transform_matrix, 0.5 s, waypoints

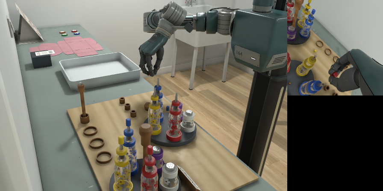R 506 -47 247, 0 0 -100, 99 16 0, 3, tips 16 37 124, 24 53 126, 6 59 125, -10 42 57, -22 41 52. Base. Camera 930 747 621, -39 -79 -47, -90 44 0
matrix: -0.163 0.987 0.000 0.506 0.987 0.163 -0.004 -0.047 -0.004 -0.001 -1.000 0.247; gripper: 0.003; thumb: 0.016 0.037 0.124; index: 0.024 0.053 0.126; middle: 0.006 0.059 0.125; ring: -0.010 0.042 0.057; little: -0.022 0.041 0.052
base: 0.000 0.000 0.000

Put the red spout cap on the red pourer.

matrix: -0.229 0.973 0.000 0.488 0.973 0.229 -0.001 0.068 -0.001 0.000 -1.000 0.269; gripper: 0.000; thumb: 0.015 0.045 0.122; index: 0.023 0.049 0.124; middle: 0.006 0.053 0.123; little: -0.021 0.041 0.051
